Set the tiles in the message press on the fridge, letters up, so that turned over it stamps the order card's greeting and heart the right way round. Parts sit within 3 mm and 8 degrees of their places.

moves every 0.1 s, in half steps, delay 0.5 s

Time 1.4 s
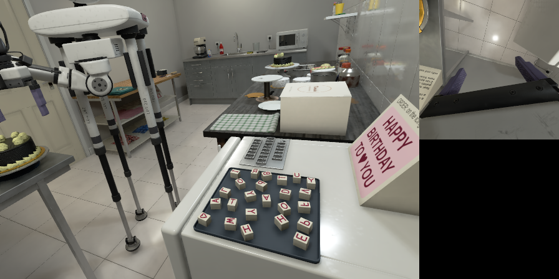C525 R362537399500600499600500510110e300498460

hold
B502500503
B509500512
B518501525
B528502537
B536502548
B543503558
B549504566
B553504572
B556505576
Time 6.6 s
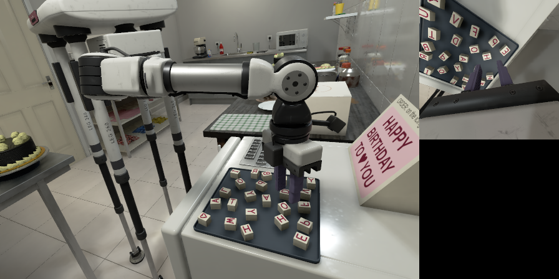C525 R528579341500600500534500406034e443513368

R496526502
R498508500
hold
hold
hold
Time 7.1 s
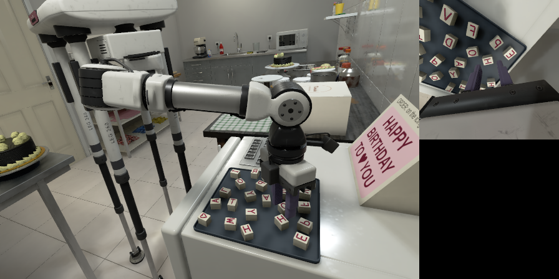C525 R526591342500600500533500406034e442519367

hold
R500506502
R500514504
R500522504500498500500
R502524502
R500518500
R500510498500500500486
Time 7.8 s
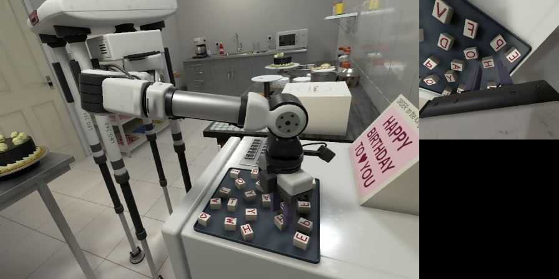C525 R526595343500600500533500406034e441520367

hold
hold
hold
hold
hold
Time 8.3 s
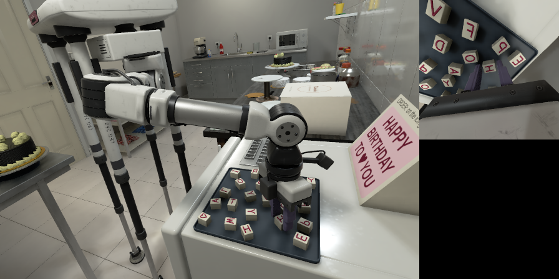C525 R526600343500600500534500406034e441523366

R500496500
R500478500500500500493
R500458504500500500504
R502452516500496500500
R508456534500488500500
R516466564500478500500
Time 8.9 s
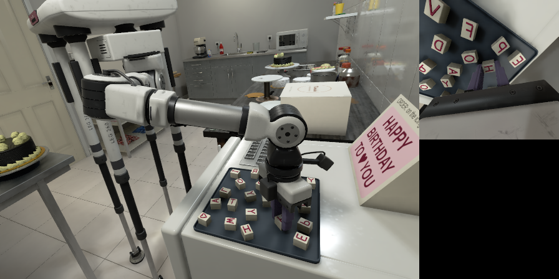C525 R526600343500600500534500406025e441523366

R522474590500470500500
R528484612500464502500
R530492624500460502500
R531498628502458500500
R531500628502458500500
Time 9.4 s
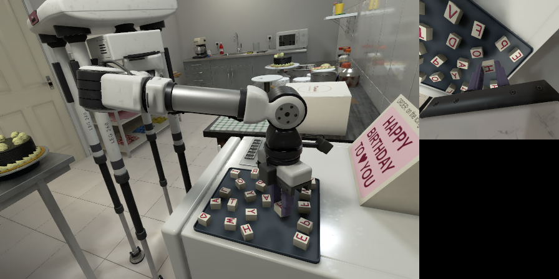C525 R527591346500600500537500407025e441518367

R531502628502458500500
R531504628500458500500
R528508618500460500500
R526512602502466500500
R520516578502474500500
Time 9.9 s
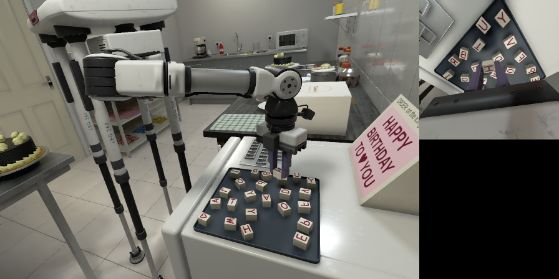C525 R535587378500600500568500426025e448514368

R514518556500482500500
R508514532500490500500
R504510516
R500506506502498500500
hold
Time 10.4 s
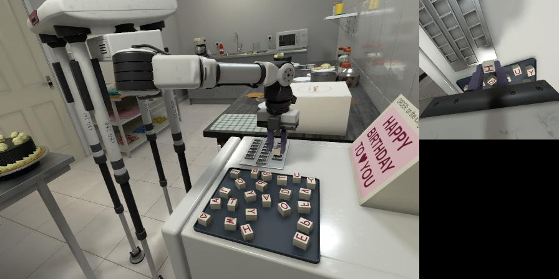C525 R541589406500600500587500451025e461514371

hold
hold
hold
hold
hold
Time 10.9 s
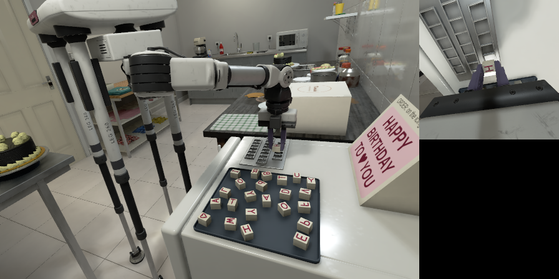C525 R544592414500600500591500460025e466516372

R504502500
R508504500
R506510500
R502514500
R500520500
R500522502
R500522502
R500520500
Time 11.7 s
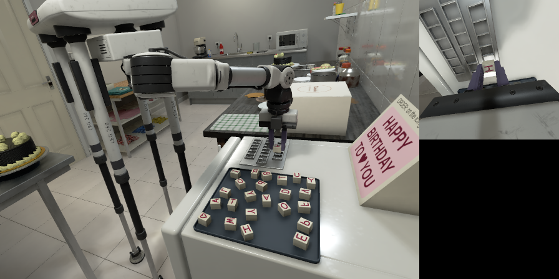C525 R544592414500600500592500460025e467516372

R500514500
R500508500498500500510
R500502500498500500509
hold
hold
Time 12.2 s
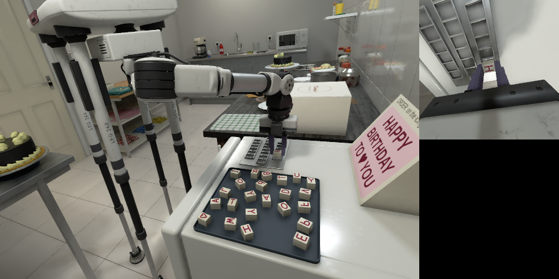C525 R544598414500600500592500460025e468519372

hold
hold
hold
hold
R500488500
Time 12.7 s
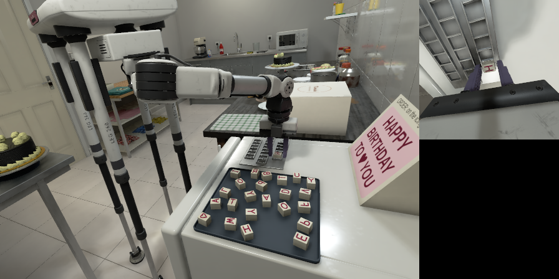C525 R544599414500600500592500460034e468519372

R500472498500502500500
R494462486500510500500
R486462470500522500500
R476474442500540500500
R466484416500556500500
R456492396500572500500
R452494386500580500500
R452498382500582500500
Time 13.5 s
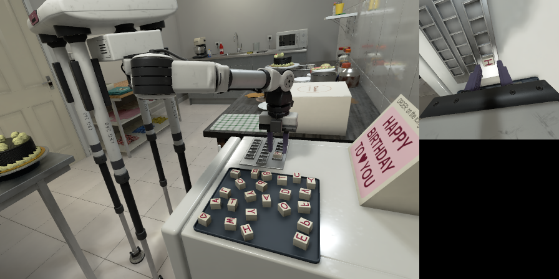C525 R544593412500600500590500455034e467517372

R452502384500580500500
R454508394498574500500
R460514406498566500500
R470516428498550500500
R478518448500536500500
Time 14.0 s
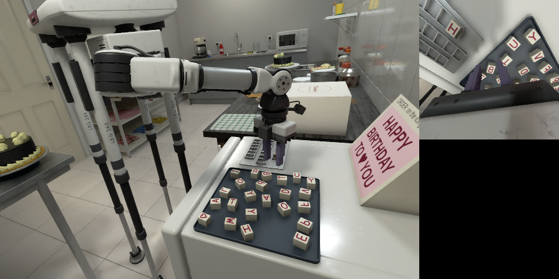C525 R533590388500600500550500413034e450513369

R488516470500522500500
R494512484500510500500
hold
hold
hold
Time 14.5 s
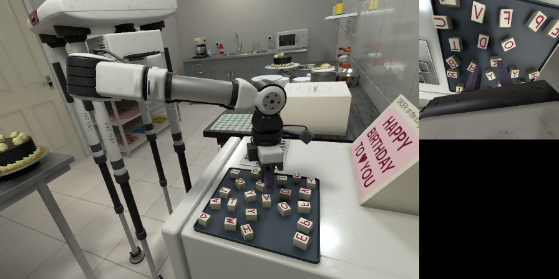C525 R523593365500600500495500400034e437513368

R500500500
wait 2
R502506502
R502514502
R502522502
R500522500
R500516500
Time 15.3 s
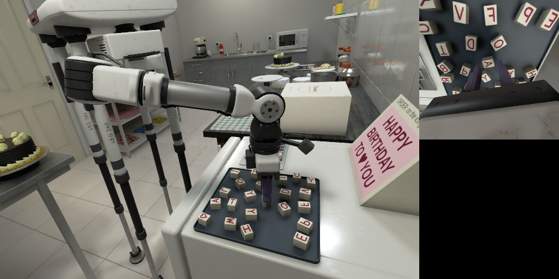C525 R522595361500600500488500401034e435514368

R500508500500500500486
hold
hold
hold
R500498500
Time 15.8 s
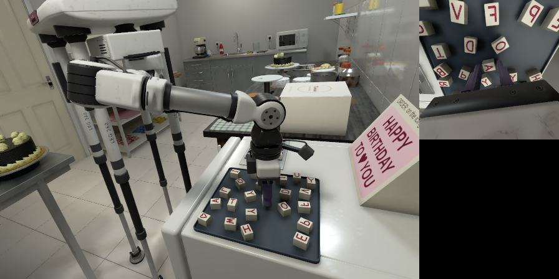C525 R522599362500600500488500401034e436516367

R500480500500500500493
R502460502500498500504
R506450514500492500500
R512456528500482500500
R522468552500468500500
R530482574500454500500
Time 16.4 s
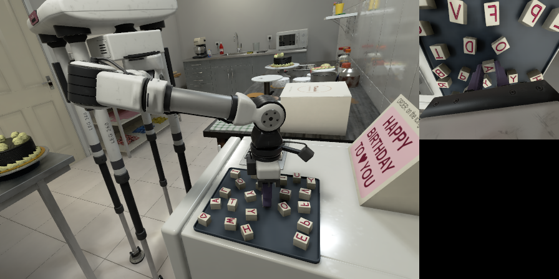C525 R522599362500600500488500401025e436516367

R538488592500442500500
R542492602500436500500
R544496606502434500500
R544500606502434500500
R544502606500434500500
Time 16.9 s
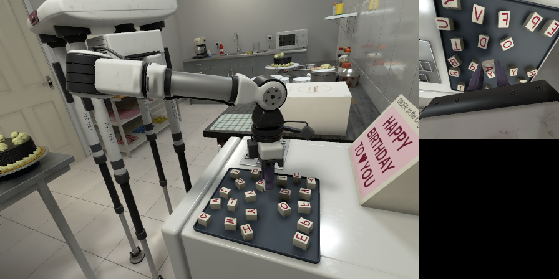C525 R525589367500600500501500400025e437511368

R544506604500434500500
R540510596502440500500
R534512584502448500500
R526514564500460500500
R520516546500470500500
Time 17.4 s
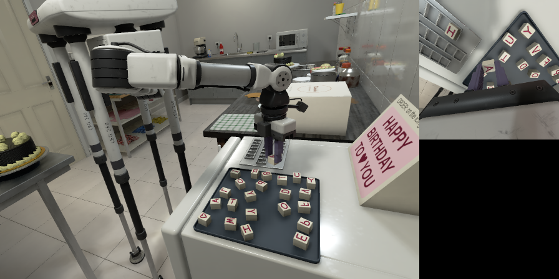C525 R535588393500600500554500416025e451511369

R512516526500482500500
R506512512
R502506504500498500500
hold
hold
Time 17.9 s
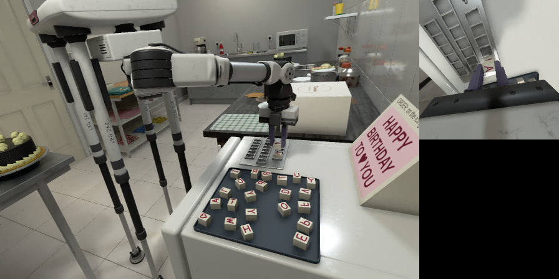C525 R545590416500600500588500452025e469514373

hold
hold
hold
hold
R500506500
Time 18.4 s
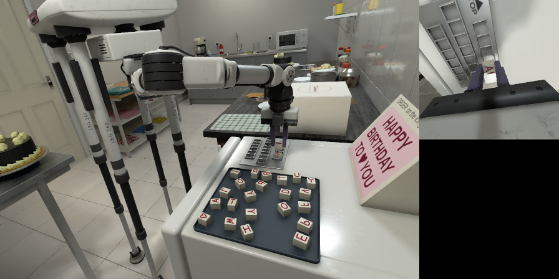C525 R547592420500600500591500460025e472516374

R500514500
R500520500
R500522500
R500520500
R500518500
R500514500
R500508500500500500510
R500502500500500500509
hold
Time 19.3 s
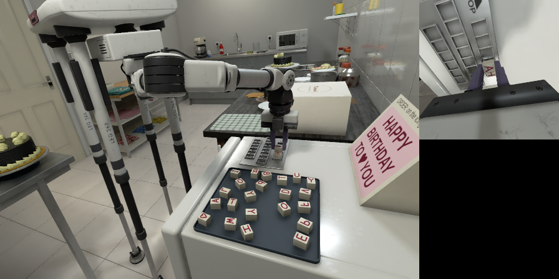C525 R547596420500600500591500460025e473518374

hold
hold
hold
hold
hold
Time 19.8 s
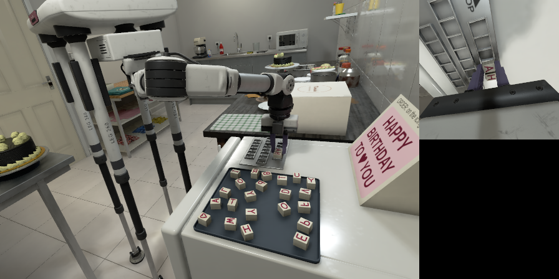C525 R547599420500600500591500460025e473519374

R500486500
R498472498
R498462486
R496464468500504500500
R494474440500508500500
R492486414500510500500
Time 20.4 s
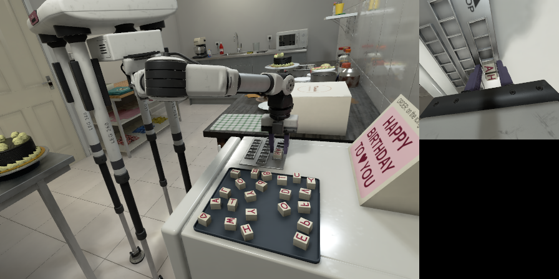C525 R547599420500600500591500460034e473519374

R488492394502512500500
R486494382502514500500
R485496378500516500500
R487498378498516500500
R487498378498514500500
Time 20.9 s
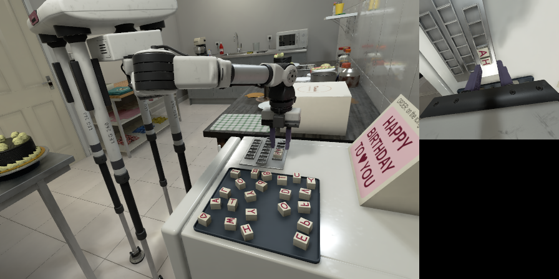C525 R546591411500600500590500456034e468515373

R485500378500514500500
R486504378500514500500
R488506380500514498500
R490508390498514498500
R490510402498512500500
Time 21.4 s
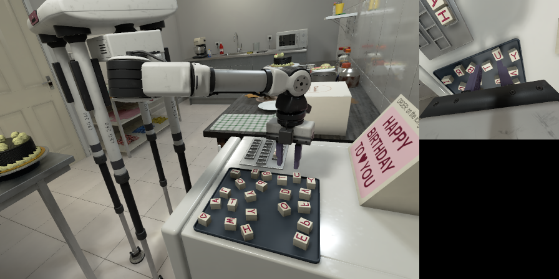C525 R542590380500600500584500445034e456516369

R492514426498508500500
R494518448500506500500
R498516470
R500510484498502500500
hold
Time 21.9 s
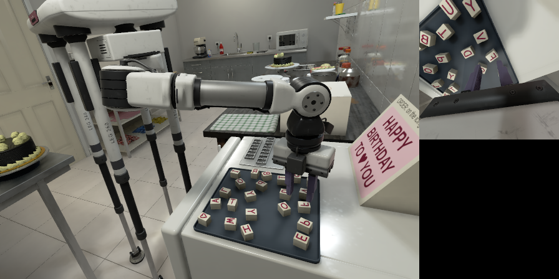C525 R539591350500600500576500435034e452520368

hold
hold
hold
hold
R498508498
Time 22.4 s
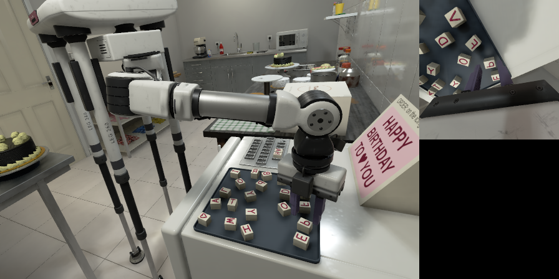C525 R538594340500600500573500432034e453523368

R498516496
R498524496
R500526498
R500518500
R500508500500500500486
hold
R500502500
hold
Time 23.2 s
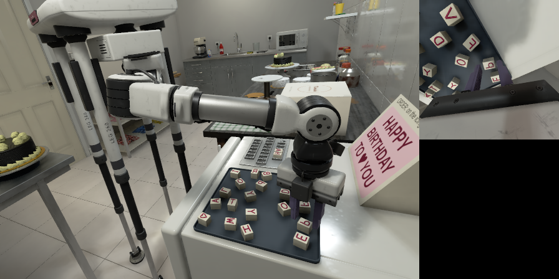C525 R537597339500600500573500432034e453525367

R500498500
R500480502500500500493
R500460504500500500504
R502450516500498500500
R504456534500496500500
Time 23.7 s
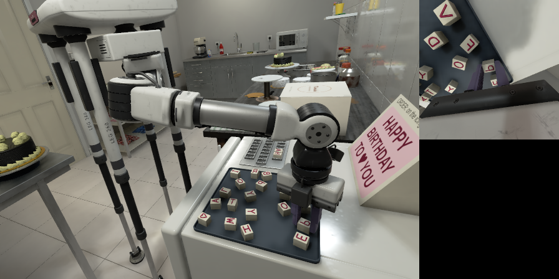C525 R537600339500600500573500432025e454526367

R508468564500494500500
R512480592502490500500
R516488614502486500500
R519492626500486502500
R519496632500486502500
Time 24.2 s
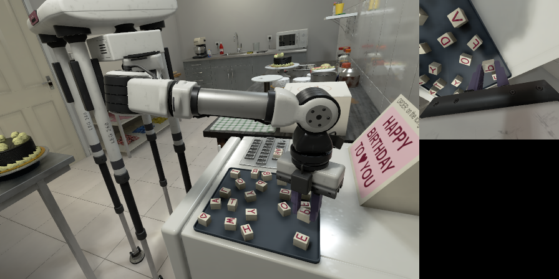C525 R538592341500600500574500433025e453522368

R519498632502486500500
R517500630502486500500
R517502632500486500500
R519504632500486500500
R519506630502486500500
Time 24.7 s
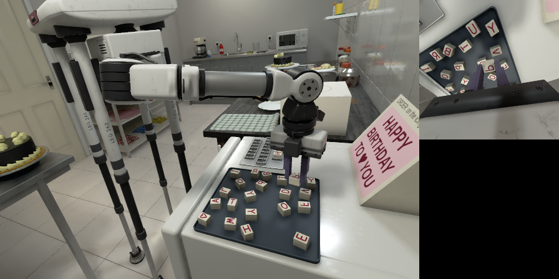C525 R542588371500600499581500442025e454516369

R516508618502486500500
R514510604500488500500
R510514580500490500500
R508516558
R504516532500496500500
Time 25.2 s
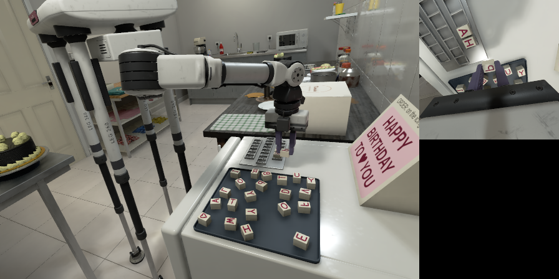C525 R546588402500600499587500451025e462514371

R502512516
hold
hold
R500500500
hold
